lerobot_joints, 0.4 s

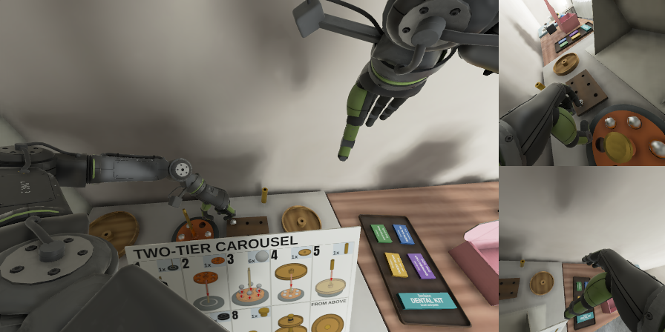R joints 115 14 -76 102 -99 102 -95, 427 22 443, 0 0 -100, 100 0 0, 96, tips 15 -12 123, 21 106 124, 4 106 125, -13 107 122, -28 104 102. L joints 56 78 -88 106 114 -40 -54, 346 296 49, -15 -8 -99, -47 89 0, 19, tips 17 -23 106, 17 -70 108, 6 -44 74, -10 -40 65, -22 -40 58. Torso joints 466. Base. Camera 95 42 642, 63 34 -70, 48 -88 0
{"right_j1.pos": 115.0, "right_j2.pos": 14.3, "right_j3.pos": -76.5, "right_j4.pos": 101.7, "right_j5.pos": -99.4, "right_j6.pos": 102.5, "right_j7.pos": -95.0, "right_grip.pos": 100, "right_thumb_x.pos": 14.9, "right_thumb_y.pos": -12.0, "right_thumb_z.pos": 123.1, "right_index_x.pos": 21.1, "right_index_y.pos": 105.6, "right_index_z.pos": 124.2, "right_middle_x.pos": 3.9, "right_middle_y.pos": 106.3, "right_middle_z.pos": 125.3, "right_ring_x.pos": -12.6, "right_ring_y.pos": 106.7, "right_ring_z.pos": 121.6, "right_little_x.pos": -28.2, "right_little_y.pos": 104.3, "right_little_z.pos": 102.2, "left_j1.pos": 56.4, "left_j2.pos": 78.3, "left_j3.pos": -88.2, "left_j4.pos": 105.9, "left_j5.pos": 114.3, "left_j6.pos": -40.4, "left_j7.pos": -54.0, "left_grip.pos": 19, "left_thumb_x.pos": 16.9, "left_thumb_y.pos": -23.4, "left_thumb_z.pos": 106.4, "left_index_x.pos": 17.2, "left_index_y.pos": -70.3, "left_index_z.pos": 108.0, "left_middle_x.pos": 6.3, "left_middle_y.pos": -43.6, "left_middle_z.pos": 73.7, "left_ring_x.pos": -9.8, "left_ring_y.pos": -40.1, "left_ring_z.pos": 64.7, "left_little_x.pos": -22.0, "left_little_y.pos": -39.7, "left_little_z.pos": 57.5, "t1.pos": 465.8, "forward.pos": 0.0, "left.pos": 0.0, "turn_left.pos": 0.0}

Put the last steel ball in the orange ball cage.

{"right_j1.pos": 115.2, "right_j2.pos": 14.2, "right_j3.pos": -76.4, "right_j4.pos": 101.9, "right_j5.pos": -99.3, "right_j6.pos": 102.6, "right_j7.pos": -94.7, "right_grip.pos": 100, "right_thumb_x.pos": 14.9, "right_thumb_y.pos": -12.0, "right_thumb_z.pos": 123.1, "right_index_x.pos": 21.1, "right_index_y.pos": 105.6, "right_index_z.pos": 124.2, "right_middle_x.pos": 3.9, "right_middle_y.pos": 106.3, "right_middle_z.pos": 125.3, "right_ring_x.pos": -12.6, "right_ring_y.pos": 106.7, "right_ring_z.pos": 121.6, "right_little_x.pos": -28.2, "right_little_y.pos": 104.3, "right_little_z.pos": 102.2, "left_j1.pos": 57.6, "left_j2.pos": 70.5, "left_j3.pos": -88.9, "left_j4.pos": 103.5, "left_j5.pos": 108.2, "left_j6.pos": -38.8, "left_j7.pos": -45.9, "left_grip.pos": 19, "left_thumb_x.pos": 17.1, "left_thumb_y.pos": -23.3, "left_thumb_z.pos": 107.0, "left_index_x.pos": 17.1, "left_index_y.pos": -70.2, "left_index_z.pos": 108.1, "left_middle_x.pos": 6.3, "left_middle_y.pos": -43.1, "left_middle_z.pos": 73.6, "left_ring_x.pos": -9.8, "left_ring_y.pos": -40.2, "left_ring_z.pos": 65.2, "left_little_x.pos": -21.7, "left_little_y.pos": -39.7, "left_little_z.pos": 59.0, "t1.pos": 465.7, "forward.pos": 0.0, "left.pos": 0.0, "turn_left.pos": 0.0}
